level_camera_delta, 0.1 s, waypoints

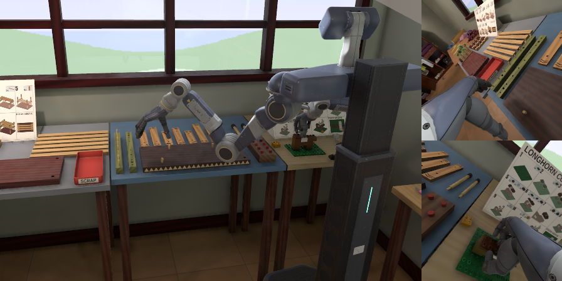R 439 728 1787, -9 99 -5, -19 3 98, 21, tips 16 21 106, 17 72 108, 6 44 72, -10 41 62, -21 39 57. L -211 637 1531, 0 100 0, 99 0 -13, 96, tips 15 12 123, 21 -106 124, 4 -106 125, -13 -107 122, -28 -104 102. Base. Camera 804, 1 39 92, 100 -3 0

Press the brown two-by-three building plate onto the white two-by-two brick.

R500495499502498496492t501505499i501493500m500500502r500499503l501500502 L500500500 B500499500
